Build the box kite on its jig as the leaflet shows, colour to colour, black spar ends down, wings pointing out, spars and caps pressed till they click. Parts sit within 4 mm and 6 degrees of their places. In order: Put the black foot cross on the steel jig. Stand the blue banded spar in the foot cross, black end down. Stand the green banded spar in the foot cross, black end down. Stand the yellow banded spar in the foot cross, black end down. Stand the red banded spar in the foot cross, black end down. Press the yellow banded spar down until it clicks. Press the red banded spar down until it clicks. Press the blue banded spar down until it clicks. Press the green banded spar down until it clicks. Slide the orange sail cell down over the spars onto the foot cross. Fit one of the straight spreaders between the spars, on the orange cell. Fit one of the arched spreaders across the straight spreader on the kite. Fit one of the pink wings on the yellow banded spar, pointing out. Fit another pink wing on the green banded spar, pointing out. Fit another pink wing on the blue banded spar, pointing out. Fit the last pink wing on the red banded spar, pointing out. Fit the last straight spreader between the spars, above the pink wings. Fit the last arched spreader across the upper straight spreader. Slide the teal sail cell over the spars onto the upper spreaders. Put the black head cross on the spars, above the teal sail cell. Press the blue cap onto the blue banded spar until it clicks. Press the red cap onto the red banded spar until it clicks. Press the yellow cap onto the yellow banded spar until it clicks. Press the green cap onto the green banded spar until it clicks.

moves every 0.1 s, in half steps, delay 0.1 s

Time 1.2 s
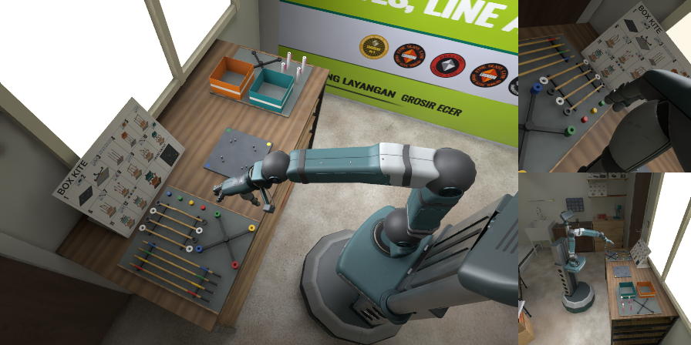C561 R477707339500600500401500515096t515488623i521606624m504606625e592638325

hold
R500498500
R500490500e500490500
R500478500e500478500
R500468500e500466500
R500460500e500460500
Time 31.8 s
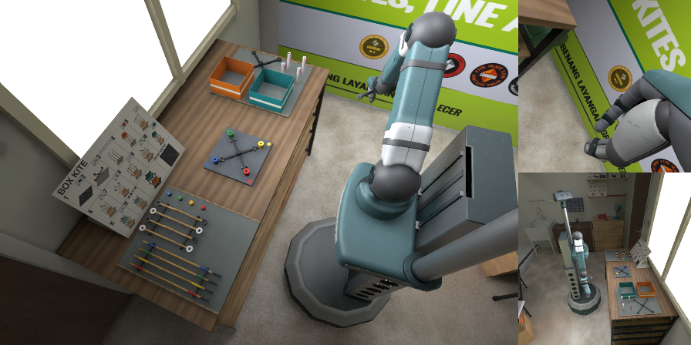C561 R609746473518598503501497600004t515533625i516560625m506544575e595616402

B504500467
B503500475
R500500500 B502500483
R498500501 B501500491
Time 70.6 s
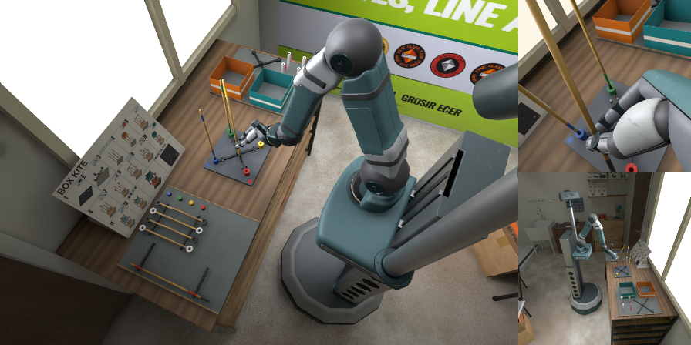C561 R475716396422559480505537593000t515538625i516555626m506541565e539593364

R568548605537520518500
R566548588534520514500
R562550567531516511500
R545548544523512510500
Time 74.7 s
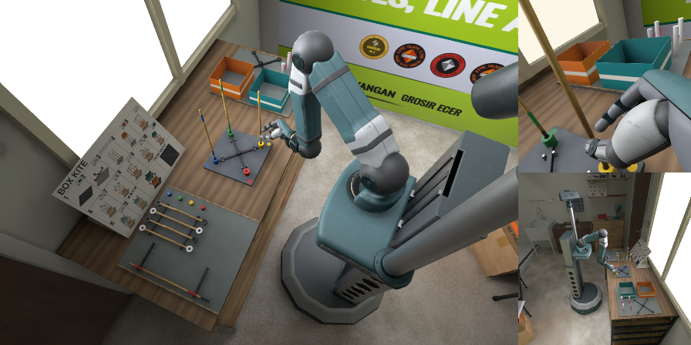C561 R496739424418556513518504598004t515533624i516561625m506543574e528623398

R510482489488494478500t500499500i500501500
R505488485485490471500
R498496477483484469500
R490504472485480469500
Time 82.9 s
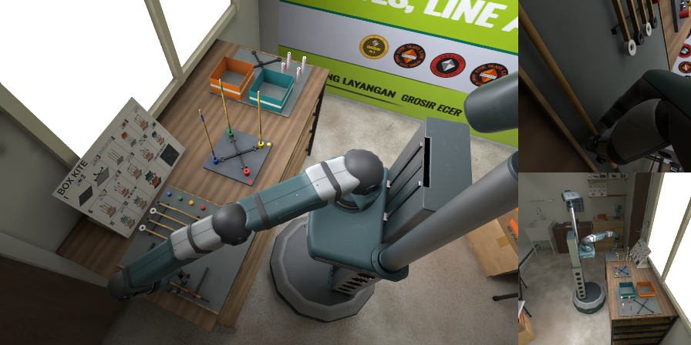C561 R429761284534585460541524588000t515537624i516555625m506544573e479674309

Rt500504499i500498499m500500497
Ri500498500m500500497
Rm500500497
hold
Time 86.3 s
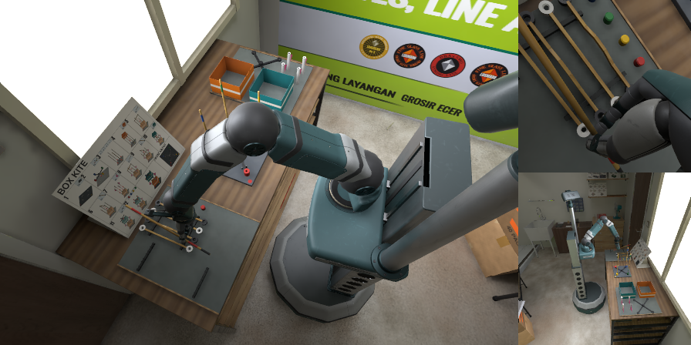C561 R431740323480577440509562578000t515537624i516555625m506541563e495610336

R511474600509500544500
R509480577509500533500
R506486553507502523500
R502494529503502512500
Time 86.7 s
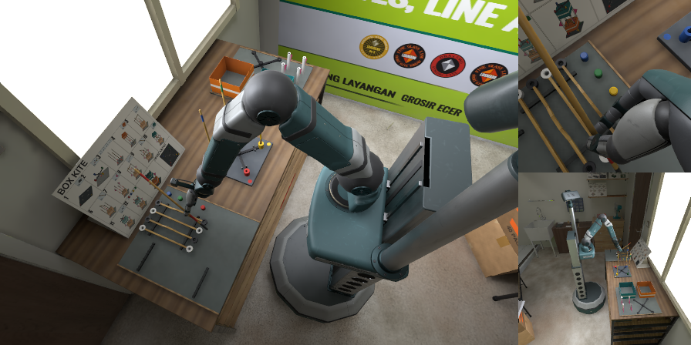C561 R432734343456570443489558581000t515537624i516555625m506541563e502603345

hold
hold
hold
R499500502500500500500
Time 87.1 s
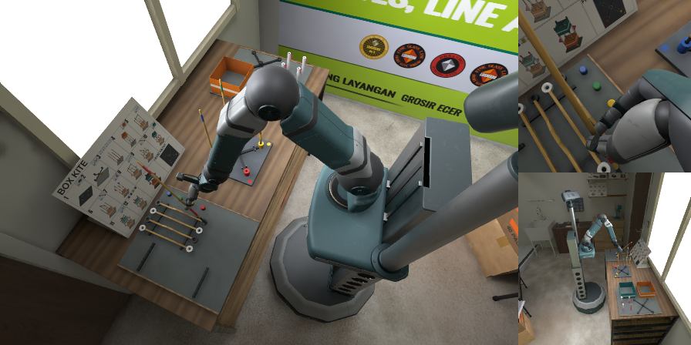C561 R432733346452568445486556582000t515537624i516555625m506541563e503603347

hold
hold
R500502500
hold
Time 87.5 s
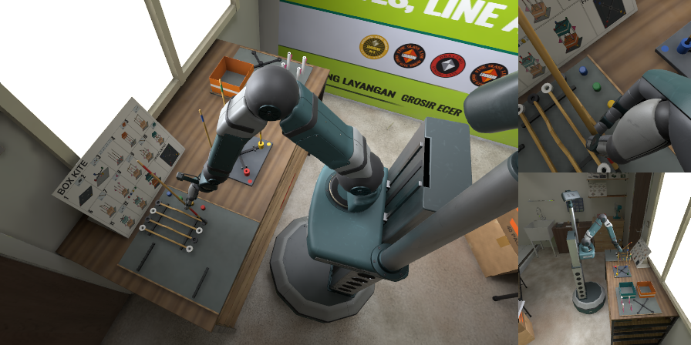C561 R432733347452568445486556582000t515537624i516555625m506541563e502603347

hold
hold
B496500500
B484500500
B467500500
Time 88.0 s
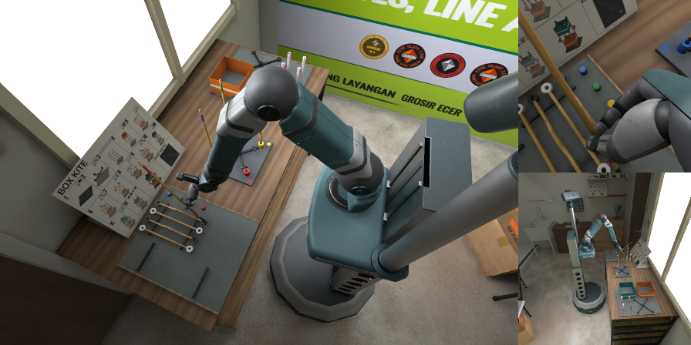C561 R432733347452568445486556582000t515537624i516555625m506541563e503603347

B454500500
R505496498 B449500500
B452500499
B463500499
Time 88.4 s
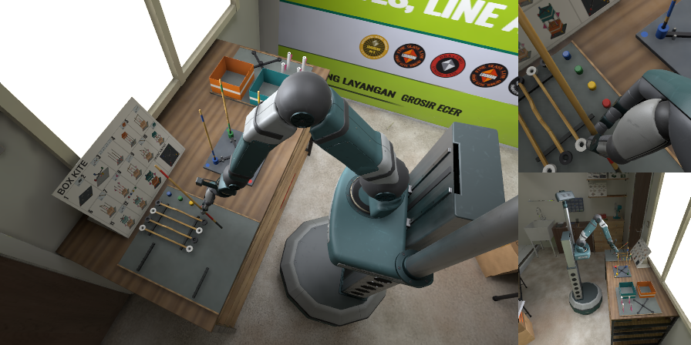C561 R449733342452568445486556582000t515537624i516555625m506541563e519603342

B479500500
hold
hold
hold
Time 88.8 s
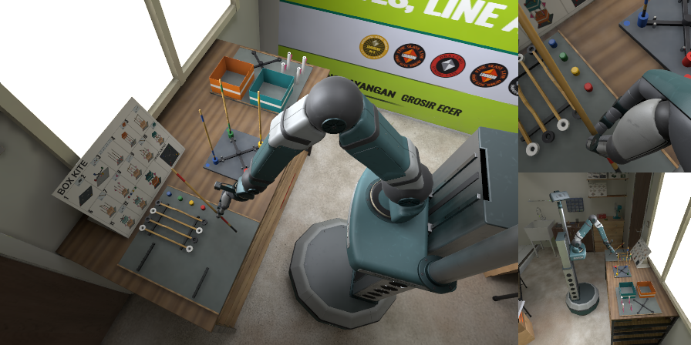C561 R459733339452568445486556582000t515537624i516555625m506541563e529603340

hold
hold
hold
hold
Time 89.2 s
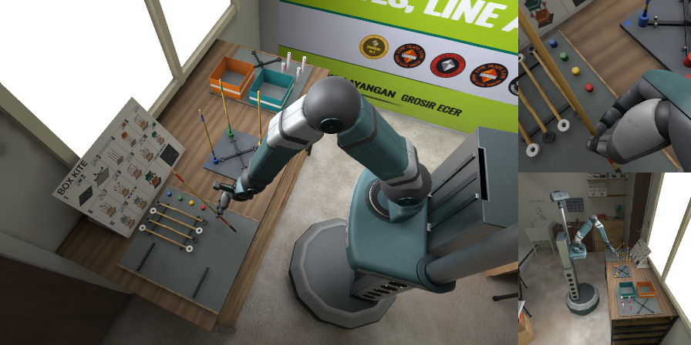C561 R459733339452568445486556582000t515537624i516555625m506541563e529603340

hold
R511498525503502508500
R522496552507504519500
R538492579513508528500
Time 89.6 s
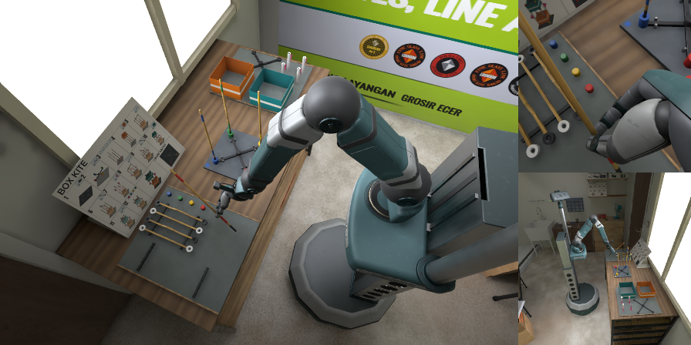C561 R459733341451568446486555582000t515537624i516555625m506541563e529603341

R545490598519510535500
R550490611524514538500
R552490617528516539500
R554490617532518537500
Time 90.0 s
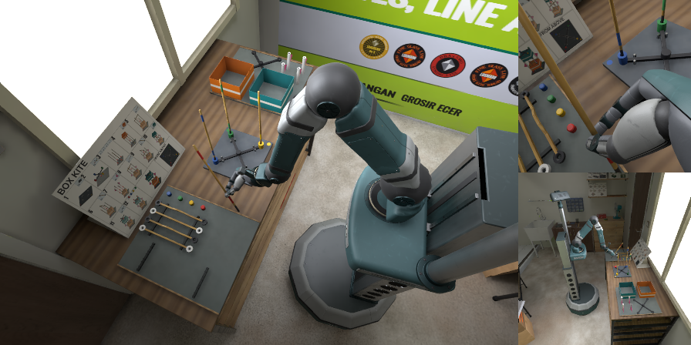C561 R467731360432560458480540589000t515537624i516555625m506541563e530604350

R553490615535518534500
R548492601533518529500
R539494586528516524500
R527498561521512516500
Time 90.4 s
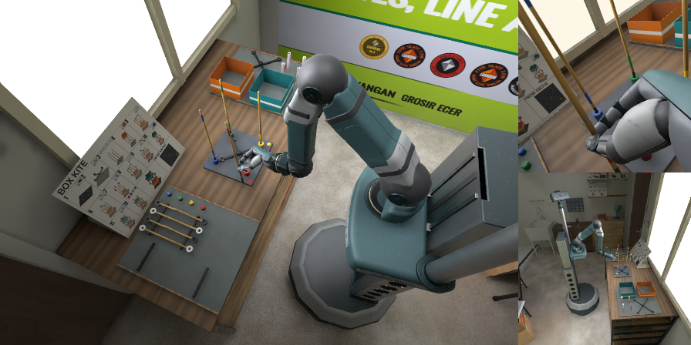C561 R476728383416550479485514598000t515537624i516555625m506541563e527612365

R518504537513508510500
R509504518
R503502508
hold
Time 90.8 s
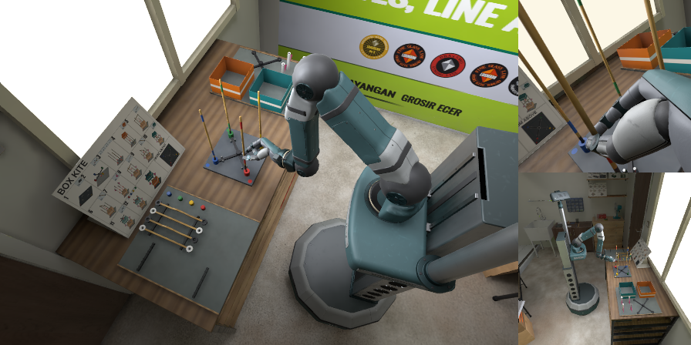C561 R480728392411544489490503599000t515537624i516555625m506541563e526619372

hold
R500510500500500496500
R500518500499500493500
R500520500498500495500
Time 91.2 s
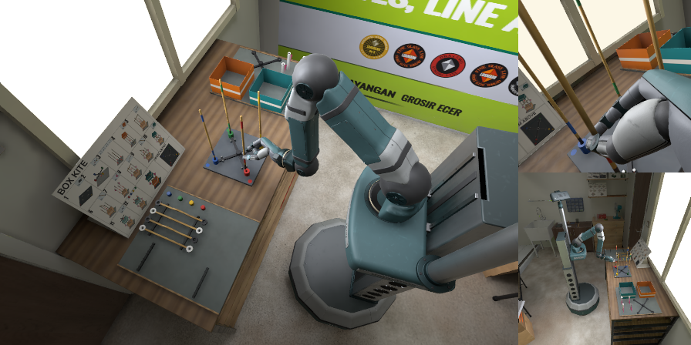C561 R480728392411544490490503599000t515537624i516555625m506541563e526619373

R500516500499500497500
R500516500
R500516500
R500520500
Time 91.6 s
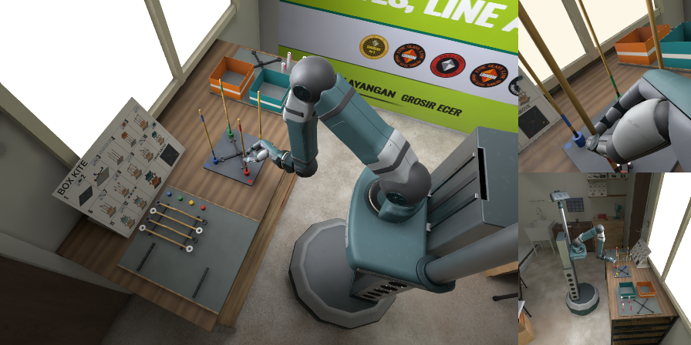C561 R480732392412547489490504599000t515537624i516555625m506541563e525621374

R500520500
R500512500
hold
R500500500
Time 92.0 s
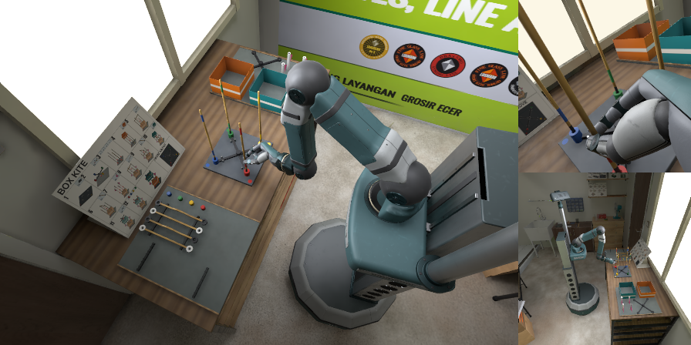C561 R480736392412547489490504599000t515537624i516555625m506541563e523625375

hold
Rt501506498i501495498
Rt500502499i500498499
Rt500499500i500501500
Rt500497500i500503500
Rt500495500i499505500
Rt500494500i499507500m500501504
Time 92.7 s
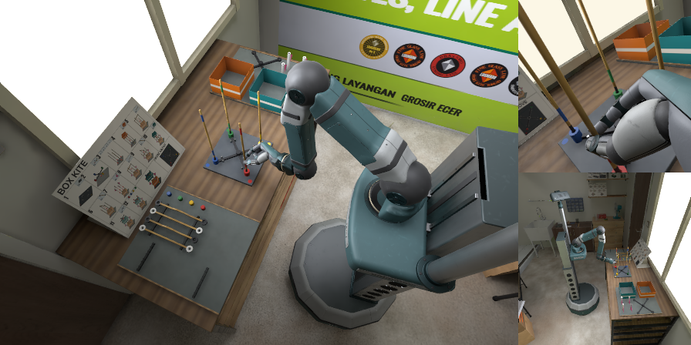C561 R480736392412547489490504599000t515536624i516556625m506541563e523625375

Rt500496500m500500504
Rm500502506
Rm500501505
hold
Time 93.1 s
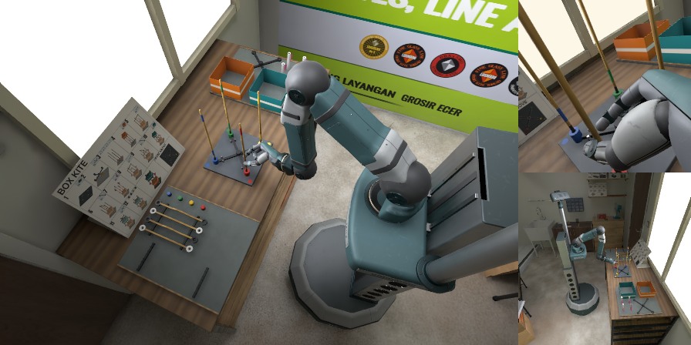C561 R480736392412547489490504599006t515531624i515563625m506541567e523625375

hold
R519486502500502500500m500500502
R537474506501506498500
R540466518501508494500m500501502
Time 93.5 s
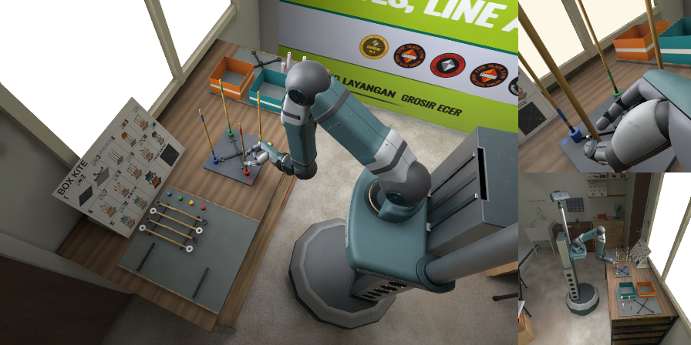C561 R481735392412547489490504599007t515530624i515564625m506542571e523624375

R531462532501508487500
R520448542504504482500
R511432547508500477500m500501501
R503416541515494476500m500501501
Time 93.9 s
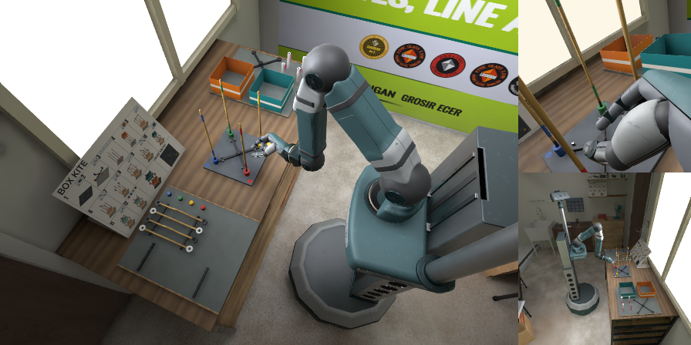C561 R488727398416554494495503600008t515530624i515564625m506542573e533612374

R497406530522488477500
R494392517528482478500m500501501
R494382508532480478500
R494382508534480478500
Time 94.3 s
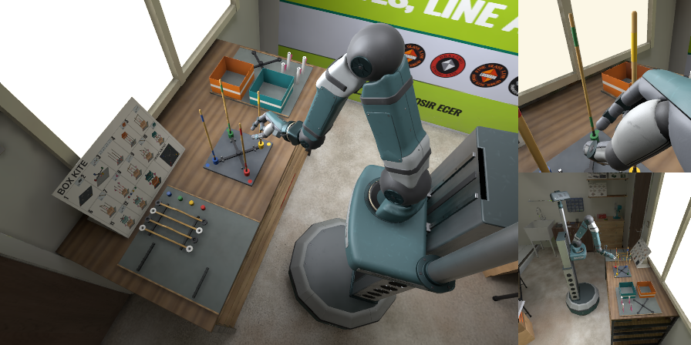C561 R488708405427568498487490599008t515530624i515564625m506543573e552594361

R489388515532482479500
R483400527529484480500
R481412537526486481500
R484434534520490485500
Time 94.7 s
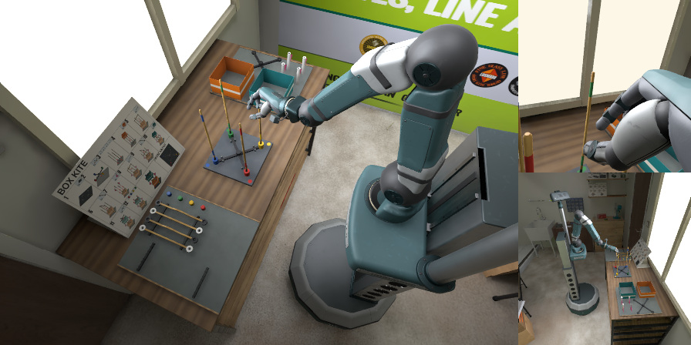C561 R487685409438578505471471591008t515530624i515564625m506544574e570584346

R488456525513494491500
R493478515
R497492505503500499500
hold
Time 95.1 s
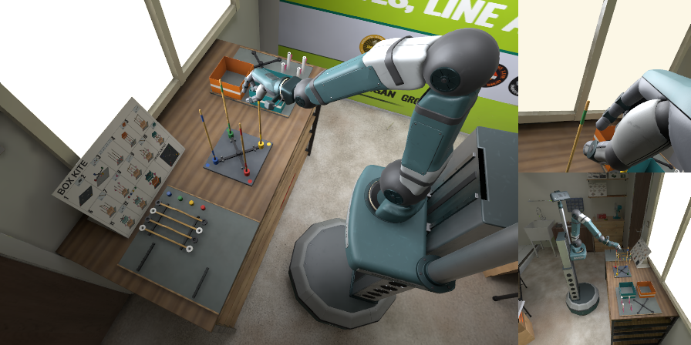C561 R484675414443582511464464586008t515530624i515564625m506544574e574583343

hold
R500502500
hold
R500502500
hold
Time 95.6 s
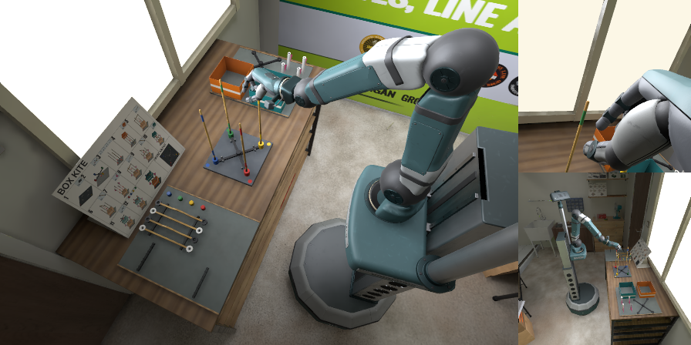C561 R484675414444582511464464586008t515530624i515564625m506544574e574583343

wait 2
Rt504502500i500504501m500500501
Rt527512497i499522501m499502517
Rt545531485i500553492m498527545
Rt546548469i507565479m497578545
